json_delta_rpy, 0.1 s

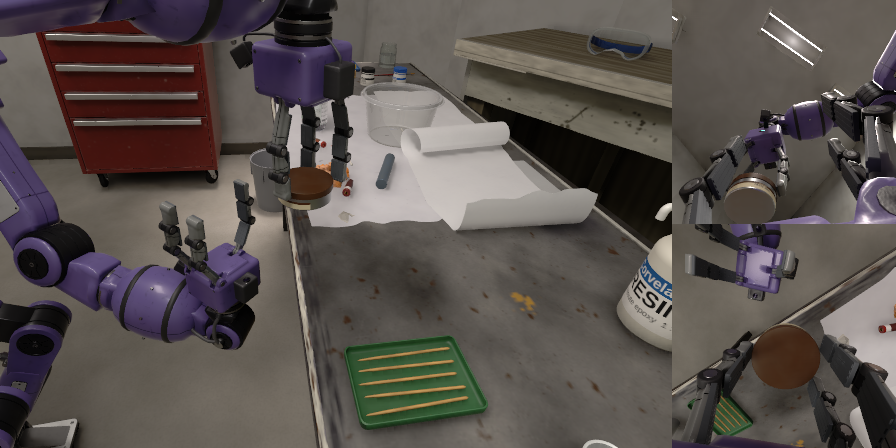R 712 -114 917, 1 0 -100, 71 71 1, 74. L 588 -91 862, 0 0 100, -70 -71 0, 94. Camera 657 -597 1169, 17 81 -56, 98 -17 5

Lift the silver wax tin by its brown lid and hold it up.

{"right": {"position": {"x": -22.4, "y": 3.9, "z": 3.9}, "grip": 0.49}, "left": {"position": {"x": 0.0, "y": 0.1, "z": 0.0}}}
